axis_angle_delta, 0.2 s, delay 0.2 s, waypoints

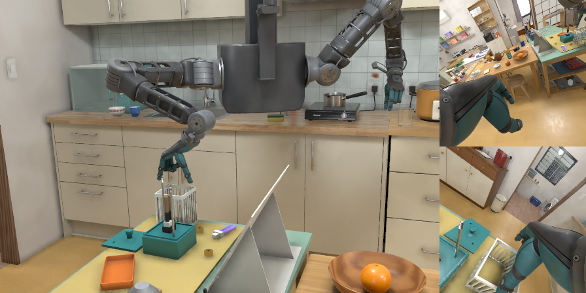R 347 -368 187, 0 0 -100, -49 -87 0, 72, tips 15 -13 123, 15 105 124, 6 44 77, -10 40 65. L -17 546 332, -2 -17 -98, -99 17 0, 23, tips 15 -20 124, 15 -73 125, 7 -43 74, -10 -40 66. Base. Camera 1830 -353 644, -97 9 -23, 10 99 -3

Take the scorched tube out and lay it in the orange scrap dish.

right position: 0.0 0.0 0.0; gripper: 7.1; thumb: 0.0 0.0 0.0; index: 0.0 0.2 0.0; middle: 0.0 -0.1 -0.2; ring: 0.0 0.0 0.1
left position: 0.1 0.0 -0.1; rotation: -0.87 0.13 -0.48 1.0; gripper: 2.3; thumb: 0.0 0.0 0.0; index: 0.0 0.0 -0.1; middle: 0.0 0.0 0.0; ring: -0.1 0.0 0.0
base: 0.0 0.0 0.0
